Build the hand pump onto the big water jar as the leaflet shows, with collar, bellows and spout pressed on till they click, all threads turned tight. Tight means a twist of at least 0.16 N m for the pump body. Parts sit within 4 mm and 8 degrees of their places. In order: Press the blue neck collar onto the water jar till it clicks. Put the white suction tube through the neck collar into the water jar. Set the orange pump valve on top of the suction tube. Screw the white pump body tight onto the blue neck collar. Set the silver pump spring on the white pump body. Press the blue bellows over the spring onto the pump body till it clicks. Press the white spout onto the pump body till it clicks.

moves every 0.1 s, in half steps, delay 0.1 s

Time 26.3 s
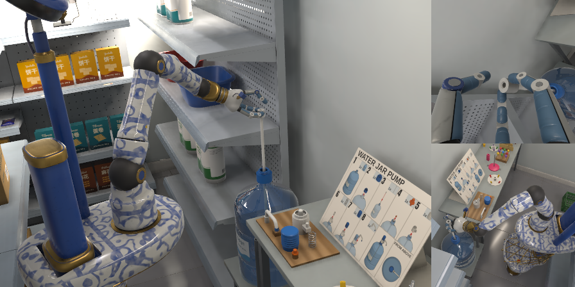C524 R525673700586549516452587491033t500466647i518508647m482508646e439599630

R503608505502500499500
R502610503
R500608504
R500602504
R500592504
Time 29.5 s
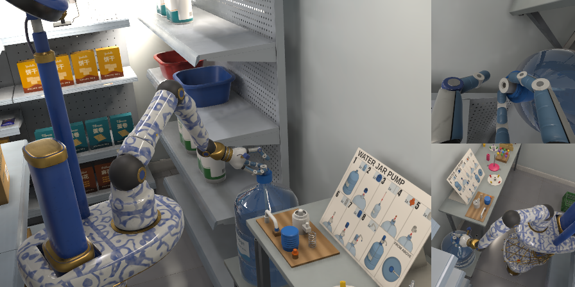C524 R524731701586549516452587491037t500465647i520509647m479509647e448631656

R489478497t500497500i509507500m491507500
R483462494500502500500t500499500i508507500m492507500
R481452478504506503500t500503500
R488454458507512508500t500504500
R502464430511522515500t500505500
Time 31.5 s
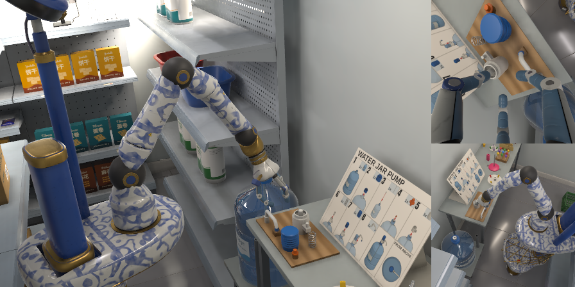C524 R533720614536592486449532579052t500466647i530517646m470517646e463599602

R519512382520540528500
R518522385522540527500
R517536395521538525500
R516546409517536523500
R511544434511526517500
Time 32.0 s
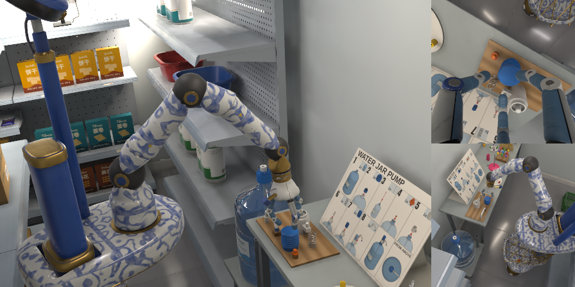C524 R538724586510599495475508597052t500466647i530517646m470517646e474606577

R507532459507516512500
R501516481503508505500
hold
hold
hold
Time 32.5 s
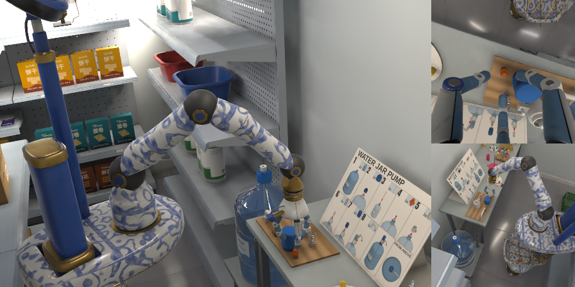C524 R539731576500600500489500599052t500466647i530517646m470517646e479614569

hold
R501514502t500505500i495498500m505498500
R502528503t500511500i491495500m509495500
R504540503t500503499i497498499m504498499
R501544502t500506498i492495497m508495497
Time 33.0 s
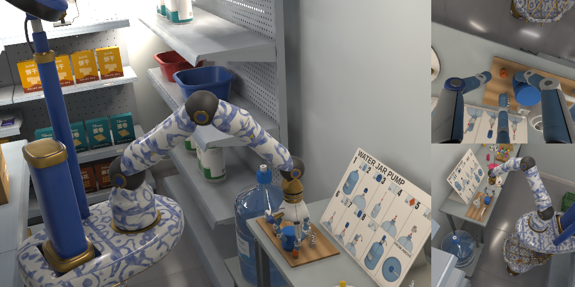C524 R539734576500600500489500599044t500470647i526515646m474515647e481616569

R500538500t500503500i498499500m502499500
R499528498t500503501i498499501m502499501
R499514498t500502501i499500502m501500502
Rt500501500i498499500m502499500
Rt500506498i493496497m507496497
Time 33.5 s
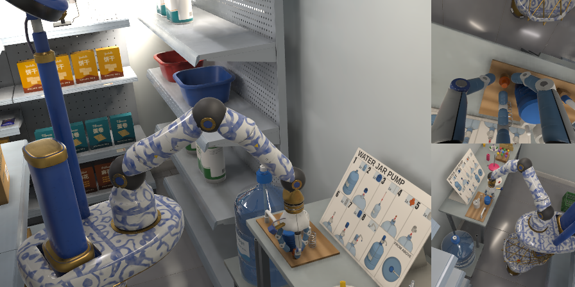C524 R539742576500600500489500599033t500476646i522512646m479512646e484621569

R500500500t500501500i499499500m501500500
Rt500501501i499500501m501499501
Rt500502501i499499502m501499502
Rt500504501i497498501m503498501
Rt500505500i496498500m504497500
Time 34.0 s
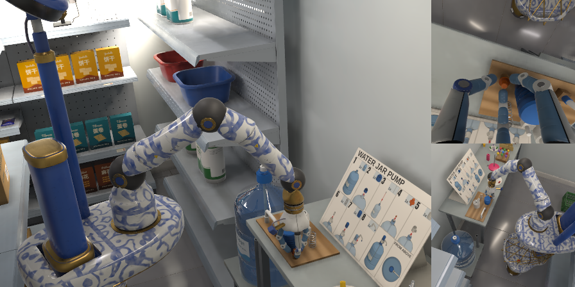C524 R539742576500600500489500599025t500480647i518511647m482510647e484621569

Rt500505500i495497500m505497500
Rt500506500i495497500m505497500
Rt500505500i495497500m505497500
Rt500505500i495497500m505497500
Rt500505500i499500500m506497500
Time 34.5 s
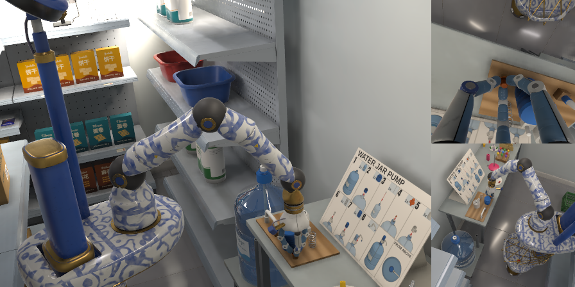C524 R539742576500600500489500599011t500488647i512507647m488506647e484621569

Rt500505500i499500499m501500499
Rt500502498i495497497m505498497
Rt500505497i489494495m509495495
R500498500t500505496i488493494m511493494
R500480500m511494494
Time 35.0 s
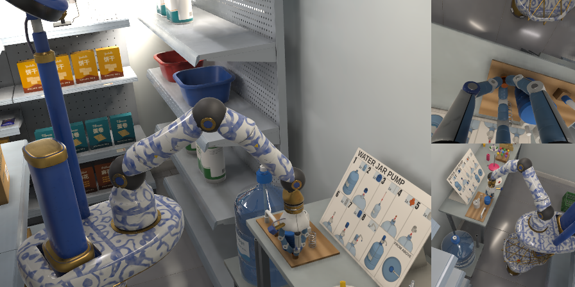C524 R539742576500600500489500599008t500490647i512506647m489506647e484620569

R500458500t500506497
R500428500i488494494m512494493
R499406503t500507497i487494493m513494493
R498394513m513493493
R497396527t500508496i486493492m514493492
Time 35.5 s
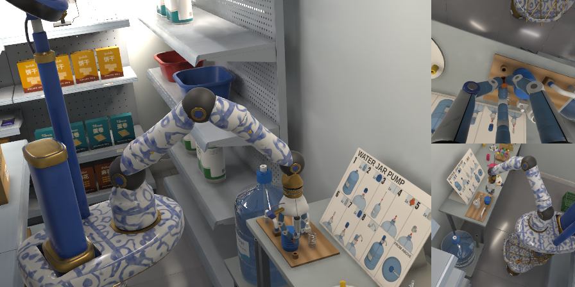C524 R539726577501600500489500599008t500490646i512506647m489506647e478613570

R498408554t500507496
R496426575
R492452596i486494492
R490476606e498492538
R492492612
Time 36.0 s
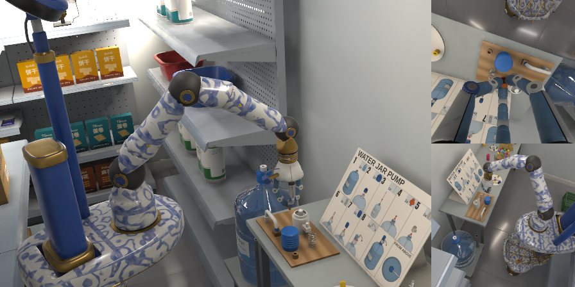C524 R538707594500600500489500599007t500491646i512506647m489506647e470603577

R492498612
R492500612
R492500612
R492502612
R492500612
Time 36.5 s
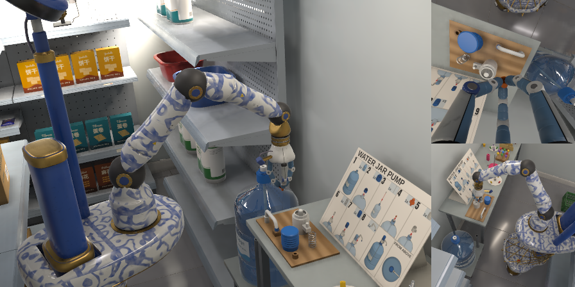C524 R535707623500600499489501599007t500491646i512506647m489506647e472604589

R489500612
R489500612
R490500613
R492500612
R491502611t500506497i485495492m515494492
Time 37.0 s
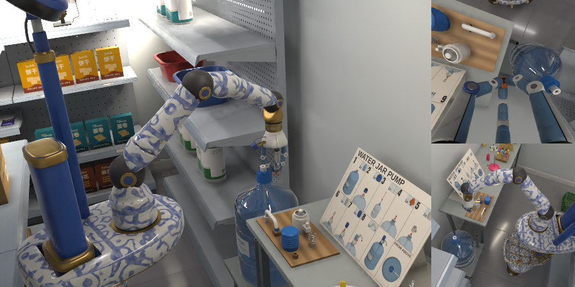C524 R533707652500600499489501599007t500491646i512506647m489506647e476610604

R491502611
R489500612
R489502612
R491510611
R490520606
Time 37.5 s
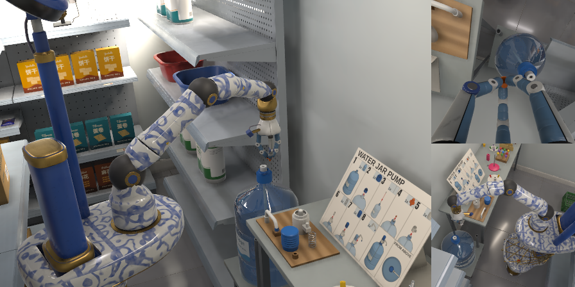C524 R530707681499600499489501599007t500491646i511507647m489506647e478622622

R491532599
R490540585
R494536563
R498526538501500497500
R500512516
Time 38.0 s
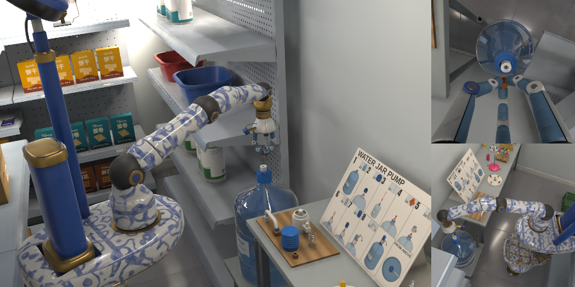C524 R529716703499600499489501599007t500491646i511507647m489506647e477643640

hold
hold
R502500499
hold
hold
R500498500
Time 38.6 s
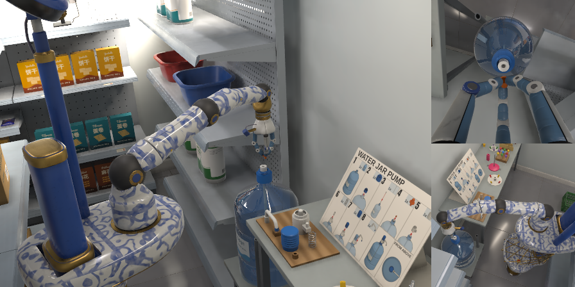C524 R529717704500600500489500599007t500491646i511507647m489506647e477646642

hold
R499502498
R494510494503500498500
R489518488506500499500
R485524485
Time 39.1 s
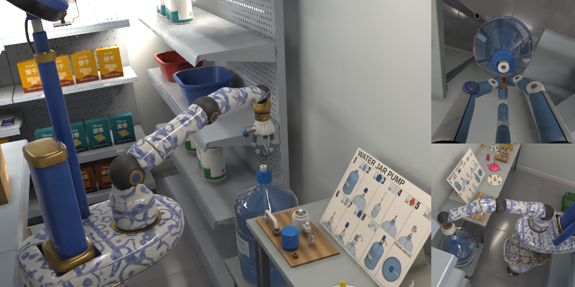C524 R528718703501600501489499599007t500491646i511507647m489506647e477644641

R489528488504500500500t500505498i484495492m516494491
R494530494
R498528497
R500524500
R500518500
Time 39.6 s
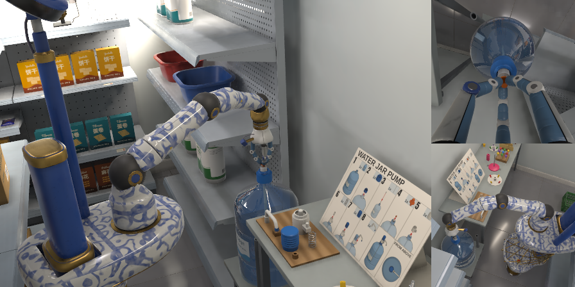C524 R526725701501600504489497599008t500491646i511507647m489506647e478639637

R500510500
hold
hold
hold
R500502500t500504498i490495495m510496495
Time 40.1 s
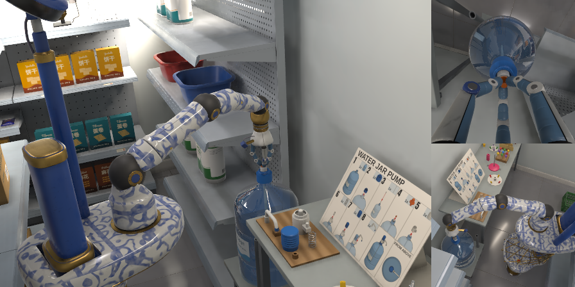C524 R526727701501600504489496599008t500490646i511508647m489506647e478640637

R500500500t500501500i498499499m503499499
Rt500499500i501500500m499500500
R500498500t500498500i502501500m498501500
Rt500498500i502501500m498501500
R500494500t500497500i502502500m498502500
R500478496t500493500i505503500m495503500
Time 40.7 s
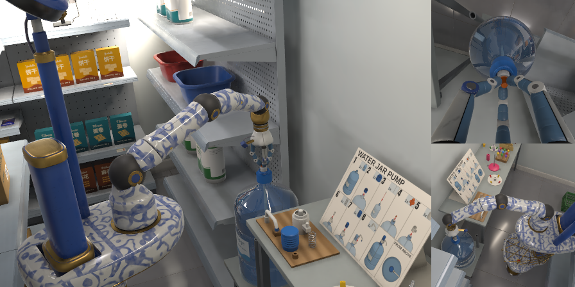C524 R526727701501600504489497599012t500488647i512509647m487507648e478640638

R503462489500496500500t500488500i509504499m491506499
R509458470500486500500t500484500i513506499m487507499
R515464448498474501500t500482500i516508499m485509499
R522476421497460499500t500482500i517509500m484509500
R526488403497452499500t500486500m487507500e522456424
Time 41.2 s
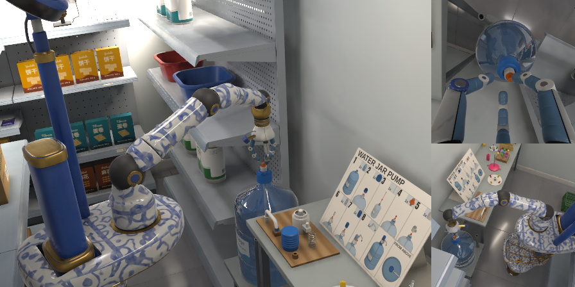C524 R527719695501600503479497598041t500471647i524515646m476514647e478633632

R528496390498448501500
R530498389498446501500
R530500389498446501500
R531500391498446501500
R530500389498446501500
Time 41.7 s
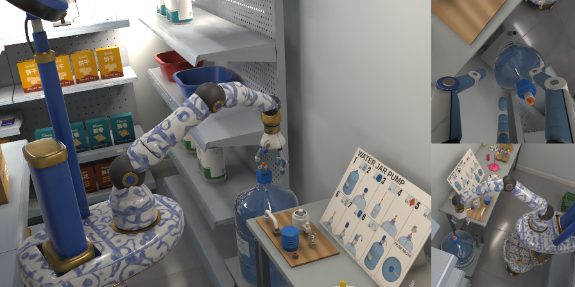C524 R535717669501600503438498578069t500457647i536521647m463521647e484623612

R530500389498446501500
R528500390497446499500
R530500389497446499500
R530502389497446499500
R528506390498446501500
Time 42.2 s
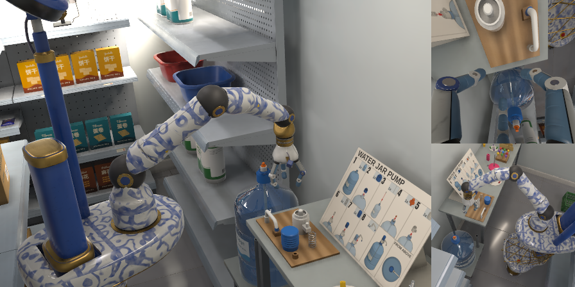C524 R542717640500600502408500540069t500457647i537521647m463521647e486620593

R525512397498448501500
R524516407498452501500
R518516433500464500500
R512514456499478498500
R506506478499490498500
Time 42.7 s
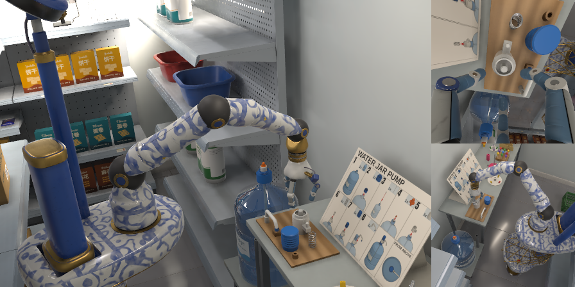C524 R549720616500600501400500498069t500457647i537521647m463521647e487622577

hold
hold
hold
hold
R503520501498498501500
R504540503498496501500
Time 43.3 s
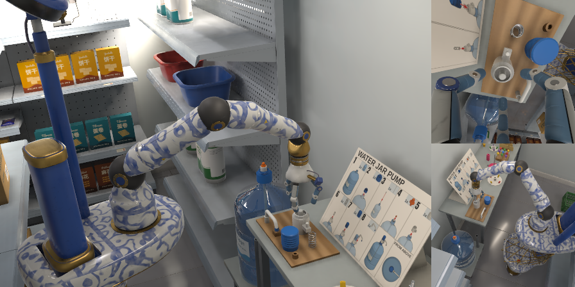C524 R550721613500600501400500493069t500457647i537521647m463521647e487623576

R504554503498496501500
R504554503
R501550502500498500500
R500538500
R499520498
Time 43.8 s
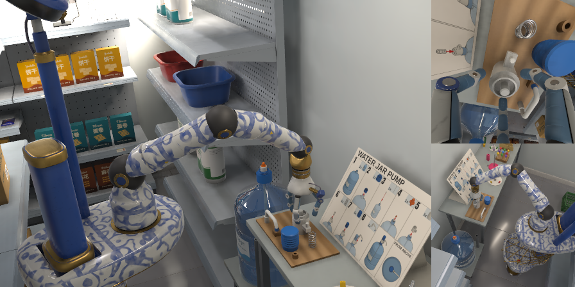C524 R550735614499600500400499491069t500457647i537521647m463521647e491630577

hold
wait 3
Rt500503500i498498500m503499500
Rt500505500i496497500m504498500
R500500500t500505500m504498500
Rt500505500i496498500m504498500
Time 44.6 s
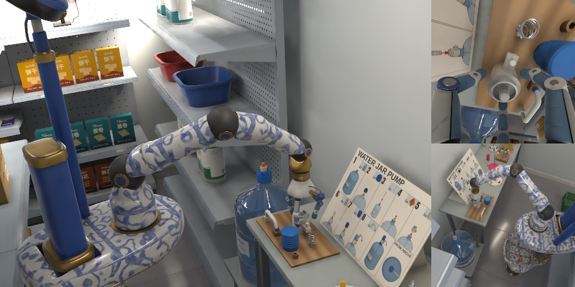C524 R550736614500600500400500491065t500459647i535520647m465520647e492631578

Rt500505500i495498500m504498500
Rt500505500i495498500m504498500
Rt500505500i496497500m501499500
Rt500505500i500500499m500501500
Rt500504498i494497498m506497498
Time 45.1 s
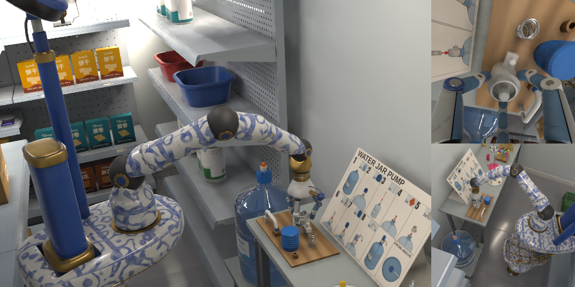C524 R550736614500600500400500491055t500467647i531518647m468518647e492631578

Rt500512496i483491494m518490494
Rt500519492i473484488m527484488
Rt500521492i471483487m529484487
R500496500i472484487
R500478500t500521492i472485487
R500456500
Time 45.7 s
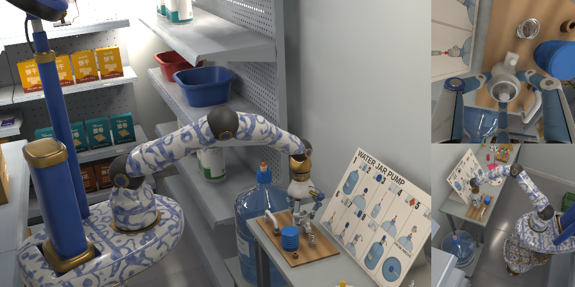C524 R550736614500600500400500491051t500469646i529516646m469517646e492631578

R498426501
R497404504
R494392517e472456499
R488396536
R480414564
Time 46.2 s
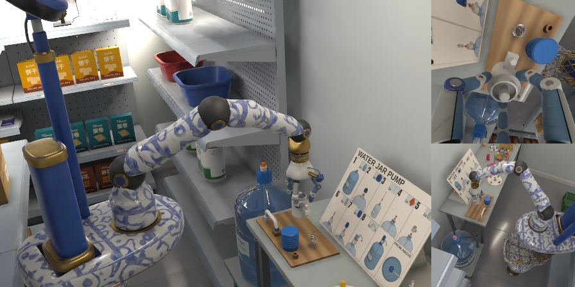C524 R550717615500600500400500491051t500469646i529517646m469517646e486621577

R474434585
R469462600
R466484608
R466498611500498500500
R466500611
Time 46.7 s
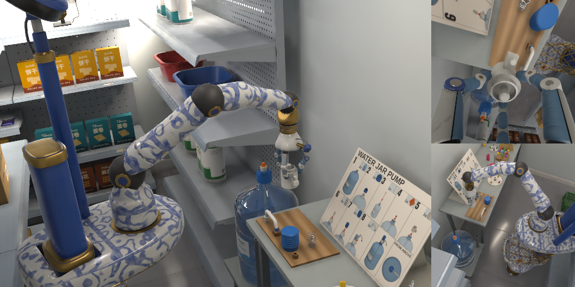C524 R543702636500600499400500491051t500469646i529517646m469517646e483616588

R466500611
R466500611
R465500609
R465500609
R465500609
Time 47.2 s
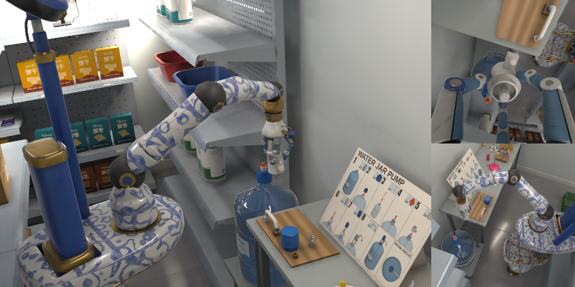C524 R534703665500600499401500490051t500469646i529517646m469517646e484620606

R466502611502498499500i472486487m529486488
R466504611
R465510609
R467520601
R472528589
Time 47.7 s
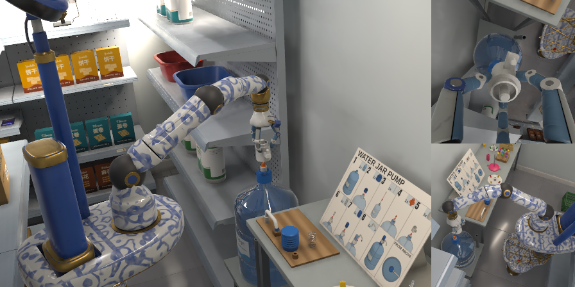C524 R525703694500600499401499489051t500469646i529517646m469517646e481631627

R480526566
R487520542
R495510519
R498502505500498500500
hold
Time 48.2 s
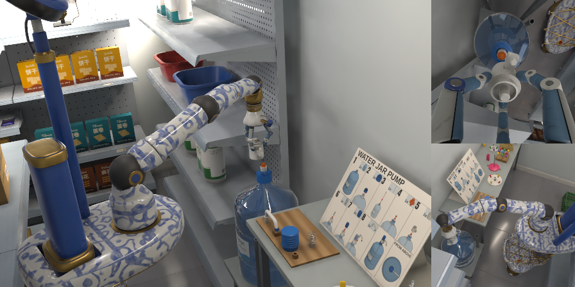C524 R520709709500600500401500489051t500469646i529517646m469517646e476643641

hold
hold
hold
R511504487
R525508475501500502500i471486487m530487487
R533510465501498502500
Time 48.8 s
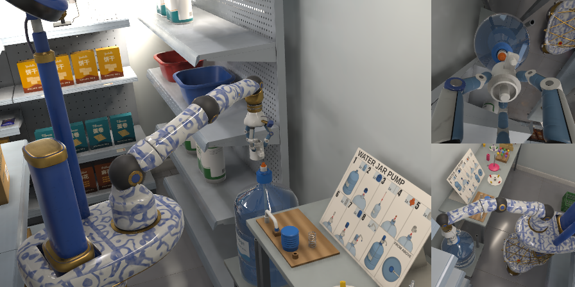C524 R522710707500600499401499488051t500469646i529517646m469517646e477643641

R531514469499498503500
R519522480
R509532491
R503540496
R500544500
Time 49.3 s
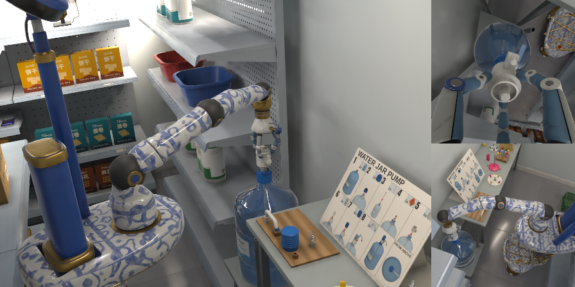C524 R527716702498600499401498487051t500470646i529517646m470518646e480645637

R500538500
R500526500
R500514500
R500506500500504500500
R501506502500518500500
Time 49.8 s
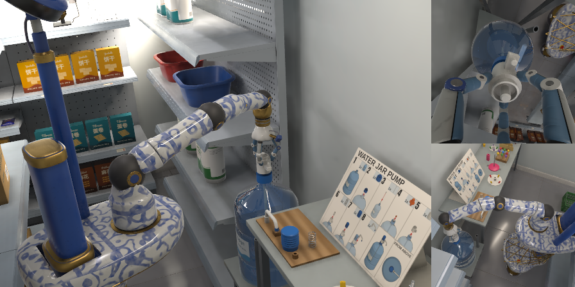C524 R527723702498600499401498487051t500470646i530518646m470519646e481648637

R500506500500540500500
R500504500499568498500t500518493m528484488
R501504502497592499500
R501504502497604499500e497504504
R502504503499608498500
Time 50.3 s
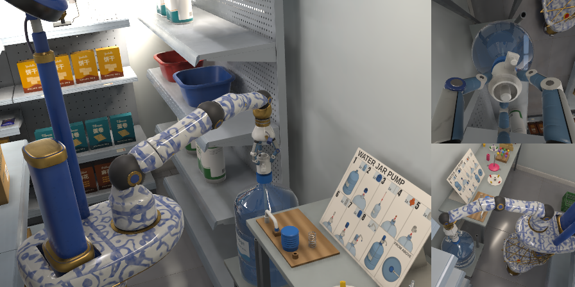C524 R527723702498600499408498540051t500470646i531517646m471519646e481647638

R502504503499608498500i469488487
R502504503499608498500
R503504505497608499500
R503504505497606499500i467490486m525484488
R503504505499606498500
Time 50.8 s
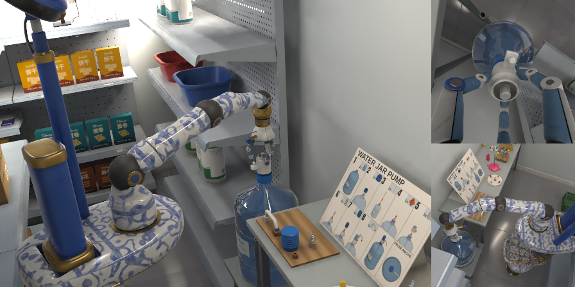C524 R526723701497600499479500598051t500469646i532516646m472518646e480646639

R505504504499608498500
R506504506499608498500
R506502506496606497500
R506502503498608497500
R506502503499608498500
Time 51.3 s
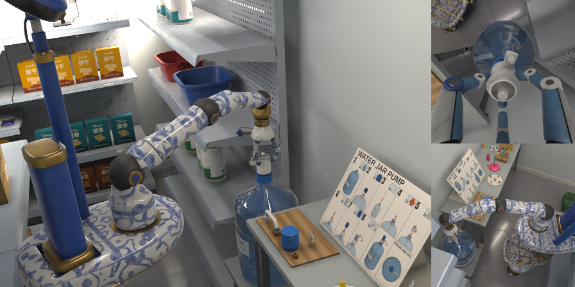C524 R526723702497600499567502574051t500467646i530515646m471515646e477645641

R506502503499608498500
R506502503499608498500
R506502503498606497500
R505502502499606498500t500523491i472491488m529490488
R507502501499606498500
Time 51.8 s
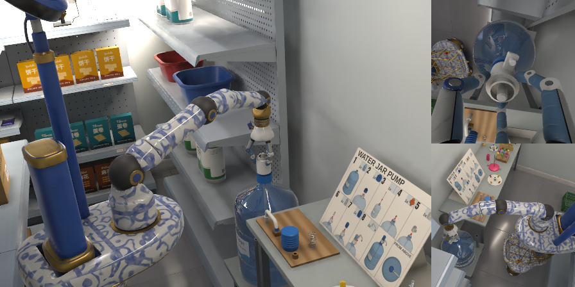C524 R526723702498600500599502489051t500467646i527517645m468514646e475644643

R507502501497608499500
R505500502496608497500i474488489m531491488
R504500500496608497500
R504500500499606498500e498498501
R504500500499604498500m533490487
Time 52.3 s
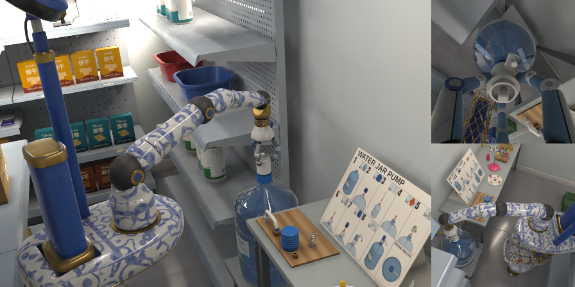C524 R526724702498600499549500413051t500469646i527518646m467516646e473644645

R503500498499584498500
R502500499499560498500
R502500499500532500500t500519493i474485488
R503500501500512500500
hold
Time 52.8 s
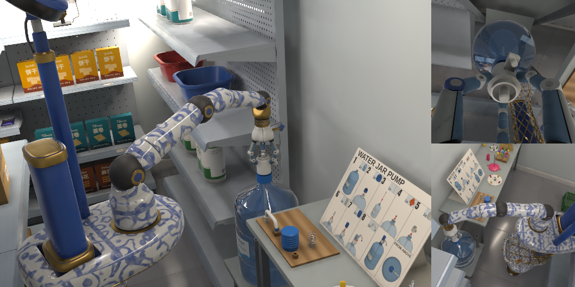C524 R527724702498600500496500400051t500470646i528518646m468518646e472644646

hold
R502502499t500514495i479488492m524490491
Rt500505499i492496498m509497498
R502504499t500499500i500500501m499500500
Rt500499500i501501500m499501500
R502506499t500498500i501501500m499501500
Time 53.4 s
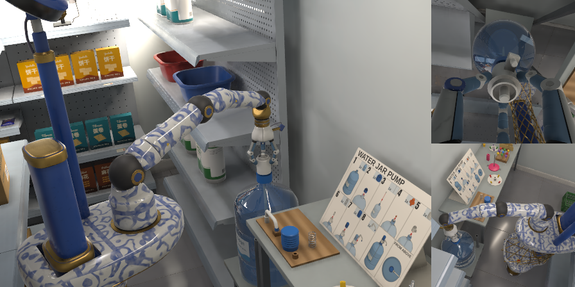C524 R527724702498600500495500400053t500469646i529519646m467518647e472644646

R502506499t500498500i502501500m499501500
R500504500t500493500i505502500m496503500
R500502500t500486500i510504500m491506500
R500502500t500483500i514506500m487509500
R500502500t500481500i517508500m485509500
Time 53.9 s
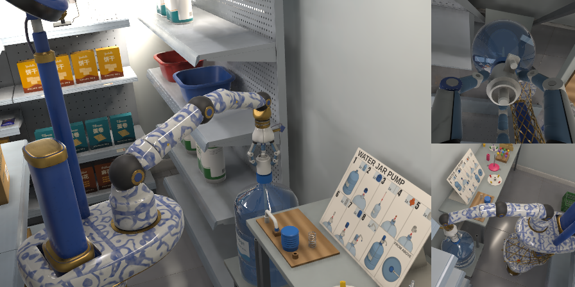C524 R527725702498600500495500400065t500461646i533521646m462521647e472645646

R500502500t500483500i516509500m486508500
R500502500m492504500
R500502500i506503500
R499502498
R502502495500508500500
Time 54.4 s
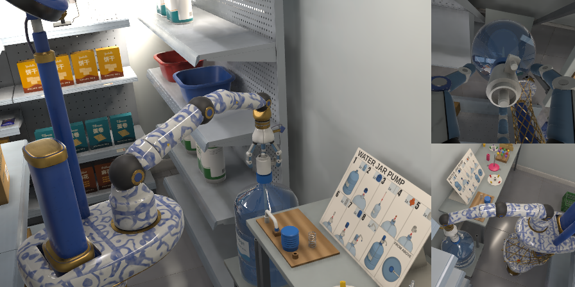C524 R527726702498600500495500400107t500439646i553531647m446531647e472645646

R508500489500514500500
R520498482500516500500
R534498474500512500500
R542500456500508500500
R542500440
